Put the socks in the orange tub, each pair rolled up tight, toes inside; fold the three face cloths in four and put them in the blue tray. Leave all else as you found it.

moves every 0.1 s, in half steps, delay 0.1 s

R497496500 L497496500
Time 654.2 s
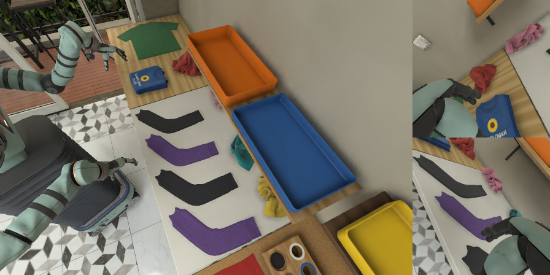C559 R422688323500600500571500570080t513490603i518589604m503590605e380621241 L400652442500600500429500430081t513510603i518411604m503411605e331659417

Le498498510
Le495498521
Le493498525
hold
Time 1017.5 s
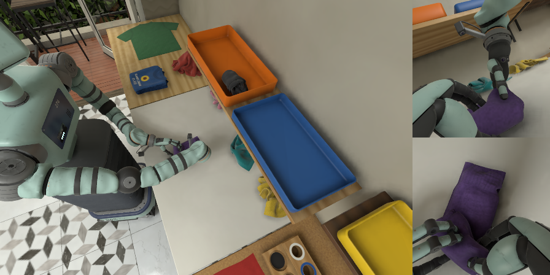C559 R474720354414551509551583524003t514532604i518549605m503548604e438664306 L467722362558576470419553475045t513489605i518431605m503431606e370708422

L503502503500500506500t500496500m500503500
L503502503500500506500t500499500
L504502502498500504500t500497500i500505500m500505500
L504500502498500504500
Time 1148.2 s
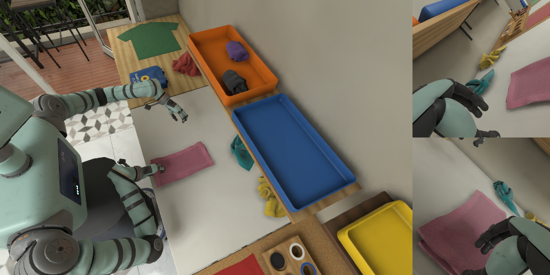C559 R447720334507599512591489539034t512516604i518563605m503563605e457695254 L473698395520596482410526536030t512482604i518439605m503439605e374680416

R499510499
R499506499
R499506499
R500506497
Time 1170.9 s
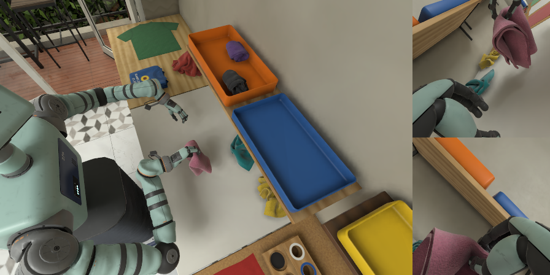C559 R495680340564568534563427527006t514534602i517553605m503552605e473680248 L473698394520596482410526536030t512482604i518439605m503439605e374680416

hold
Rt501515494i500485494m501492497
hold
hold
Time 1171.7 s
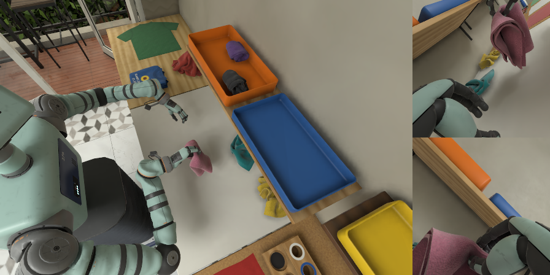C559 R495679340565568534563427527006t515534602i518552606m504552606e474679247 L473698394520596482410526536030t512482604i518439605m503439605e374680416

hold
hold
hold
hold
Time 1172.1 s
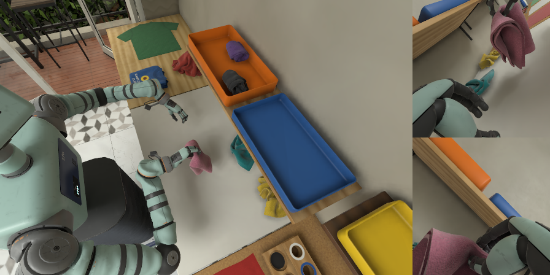C559 R495679340565568534563427527006t515534602i518552606m504552606e474679247 L473698394520596482410526536030t512482604i518439605m503439605e374680416

hold
hold
hold
hold
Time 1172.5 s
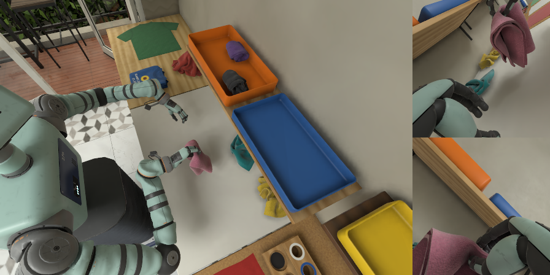C559 R495679340565568534563427527006t515534602i518552606m504552606e474679247 L473698394520596482410526536030t512482604i518439605m503439605e374680416

hold
hold
hold
hold
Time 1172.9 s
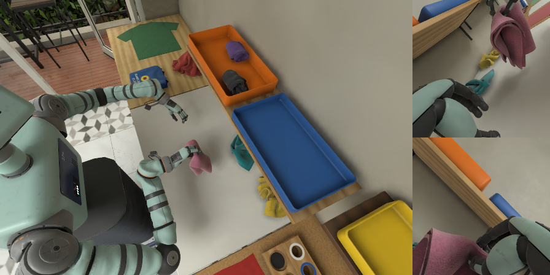C559 R495679340565568534563427527006t515534602i518552606m504552606e474679247 L473698394520596482410526536030t512482604i518439605m503439605e374680416

hold
hold
hold
hold
R508464482502502496500
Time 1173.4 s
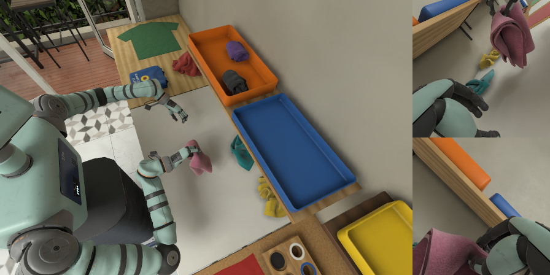C559 R495679340565568534563427527006t515534602i518552606m504552606e474679247 L473698394520596482410526536030t512482604i518439605m503439605e374680416

R519432467502502493500e519474480
R522420461500502492500e524466476
R522420459502502490500i499485494e521466475
R520420460503504492500e520466474
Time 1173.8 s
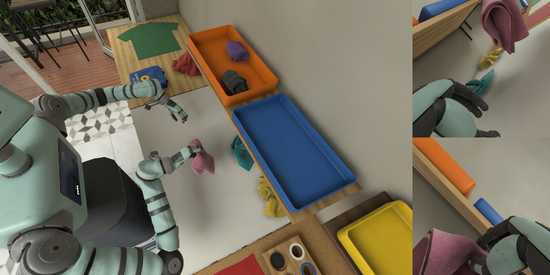C559 R499666333568565534559424525006t515534602i518553606m504552606e477675244 L473698394520596482410526536030t512482604i518439605m503439605e374680416

R522422461503504492500e519464477
R522422461502502490500e518460473
R522422461502502490500e517460474
R522420461502502490500e515458475
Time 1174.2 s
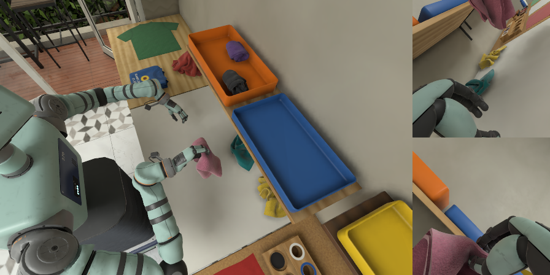C559 R504649325573560534555420523005t515534602i518553606m504552606e481667238 L473698394520596482410526536030t512482604i518439605m503439605e374680416

R522422461502502490500e514456474
R524424464503502492500e511452471
R530426467503502492500e510448469
R531426469503502492500e509448468
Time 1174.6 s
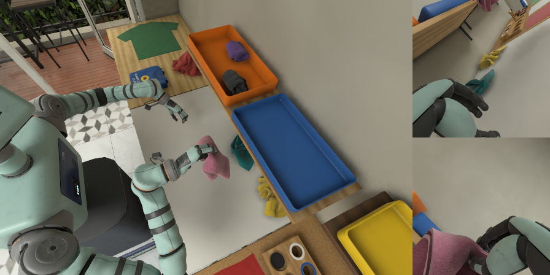C559 R510632317577555534550416521005t515534602i518553606m504552606e484658231 L473698394520596482410526536030t512482604i518439605m503439605e374680416

R531426469503500494500
R531426469503500494500
R531428469503500492500
R531428469503500492500e497454470
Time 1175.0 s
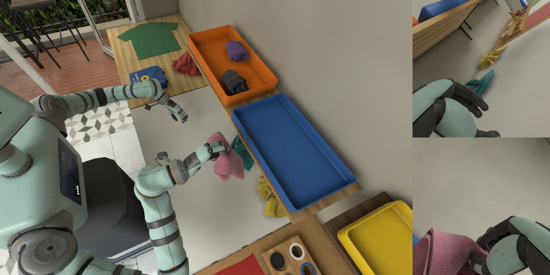C559 R518617311579551534547414520005t515534602i518553606m504552606e485646224 L473698394520596482410526536030t512482604i518439605m503439605e374680416

R533430470505500493500e496454471
R542444475505500493500
R553456478502500493500
R559464479502500493500
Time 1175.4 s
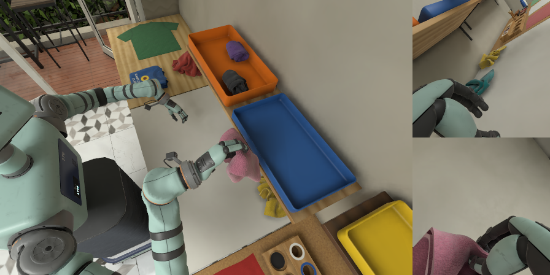C559 R527604305581546535542411518005t515535602i518553606m504552606e484637218 L473698394520596482410526536030t512482604i518439605m503439605e374680416

R559466479505500493500
R559466479505500493500
R557468483502500493500
R560480494e505492512
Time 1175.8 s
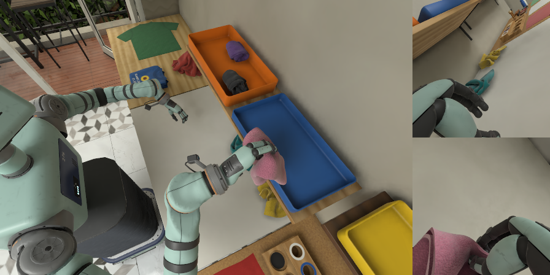C559 R541596301583542536539409516005t515535602i518553606m504552606e483634215 L473698394520596482410526536030t512482604i518439605m503439605e374680416

R564490504502502496500e510496523
R566496510e513502532
R566500513503500497500e514504536
R566498513
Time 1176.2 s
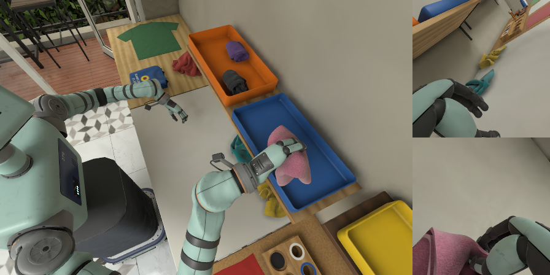C559 R556595301584540536537408515005t515535602i518553606m504552606e485633219 L473698394520596482410525536030t512482604i518439605m503439605e374680416

R565498511502500496500
R565496511
R563498513502500496500
R556504514
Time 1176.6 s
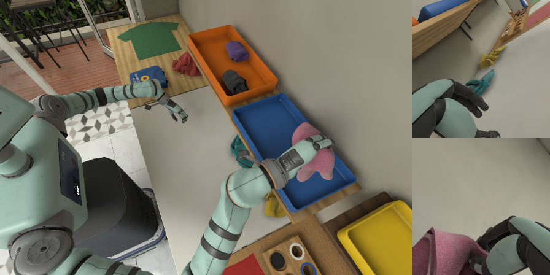C559 R571595304585538537535408515005t515535602i518553606m504552606e488632227 L473698394520596482410525536030t512482604i518439605m503439605e374680416

R549508515502500496500
R547510516
R547512516503500497500
R546510515502500496500
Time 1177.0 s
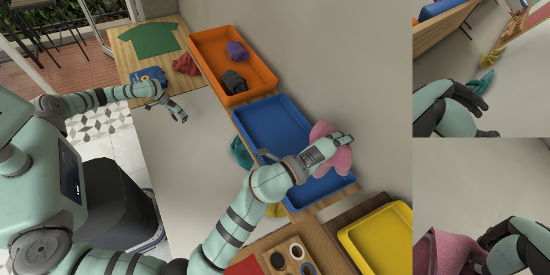C559 R583597307585536537533407514005t515535602i518553606m504552606e490632237 L473698394520596482410525536030t512482604i518439605m503439605e374680416

R543512515502502496500
R531516513
R518520508
R513518505
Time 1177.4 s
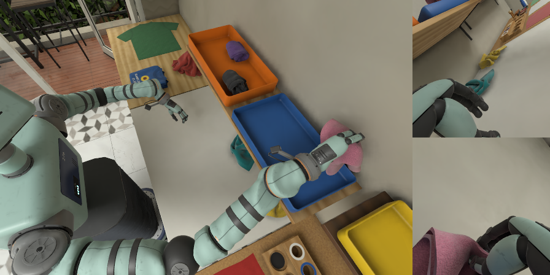C559 R592601311586534537532406513005t515535602i518553606m504552606e491632249 L473698394520596482410525536030t512482604i518439605m503439605e374680416

R513518505
R513518505
R513518505
R506510503
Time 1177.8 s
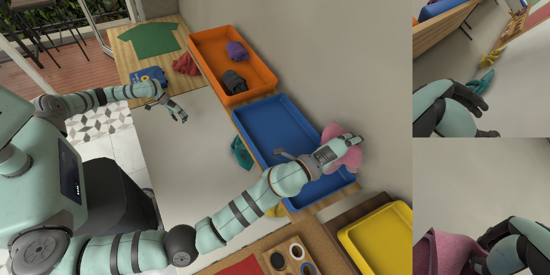C559 R596606312586534537532406513005t515535602i518553606m504552606e490634256 L473698394520596482410525536030t512482604i518439605m503439605e374680416

hold
R493496495
hold
hold
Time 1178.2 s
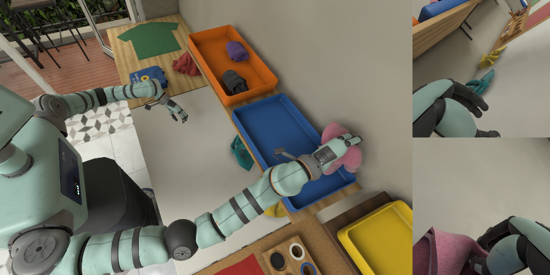C559 R597608313586534537532406513005t515535602i518553606m504552606e490634259 L473698394520596482410526536030t512482604i518439605m503439605e374680416

hold
hold
hold
hold
hold
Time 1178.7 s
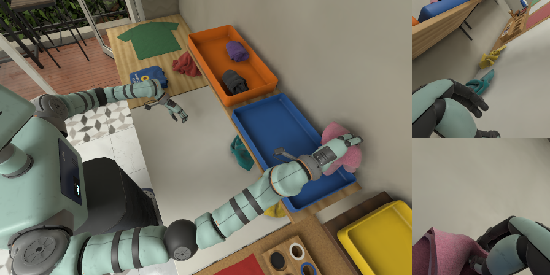C559 R597608313586534537532406513005t515535602i518553606m504552606e490634259 L473698394520596482410526536030t512482604i518439605m503439605e374680416

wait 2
R493506495499500501500
R490518495498500504500
R489524494497500506500
R489524494498500507500
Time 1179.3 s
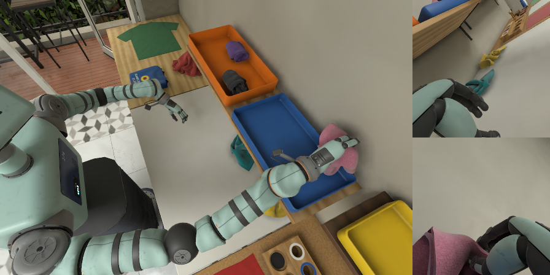C559 R596611313586537537534407514005t515535602i518553606m504552606e490636257 L473698394520596482410526536030t512482604i518439605m503439605e374680416

R485520492498498507500
R479518489497496508500e503496459
R476518489497498511500
R475518488497498511500
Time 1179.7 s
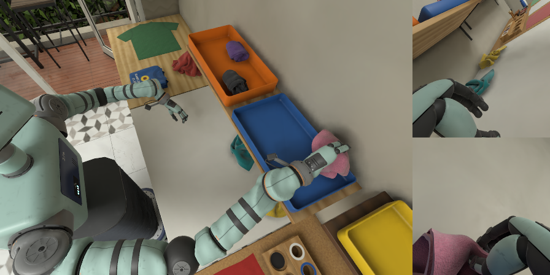C559 R593616311583543537539410516005t515535602i518553606m504552606e490637249 L473698394520596482410526536030t512482604i518439605m503439605e374680416

R476518489495498513500
R478516490495498513500
R478514490497498511500
R476514489497498511500
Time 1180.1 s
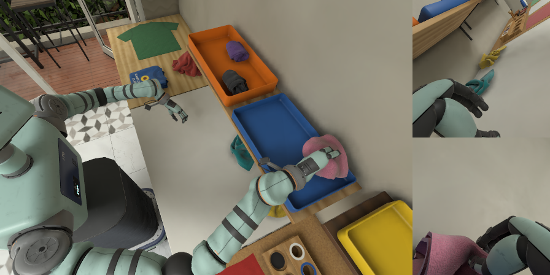C559 R588621309578551536547414519006t515534602i518553606m504552606e490636240 L473698394520596482410526536030t512482604i518439605m503439605e374680416

R476514489495498513500
R479512489494498511500
R486504494
hold
